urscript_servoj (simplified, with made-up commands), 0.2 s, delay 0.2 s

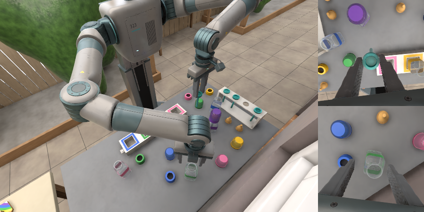R joints 90 30 -102 75 -86 78 -88, 719 -222 145, -1 0 -100, 75 67 -1, 70. L joints 106 18 -106 108 101 -76 87, 533 17 249, 1 0 -100, 0 -100 0, 36. Torso joints 763. Base. Camera 838 -400 760, -55 33 -76, 61 79 -10
right: servoj([1.5766, 0.5301, -1.7863, 1.3050, -1.5031, 1.3684, -1.5337])
right: rq_move(115)
left: servoj([1.8578, 0.3119, -1.8450, 1.8874, 1.7688, -1.3205, 1.5163])
left: rq_move(184)
set_torso([0.763])
set_base([0.000, 0.000, 0.0000])

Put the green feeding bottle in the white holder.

right: servoj([1.5666, 0.5034, -1.7822, 1.2261, -1.5047, 1.3651, -1.5336])
left: servoj([1.8649, 0.0728, -1.8036, 1.8907, 1.7854, -1.2861, 1.7552])
left: rq_move(191)
set_torso([0.764])
set_base([0.000, 0.000, 0.0005])
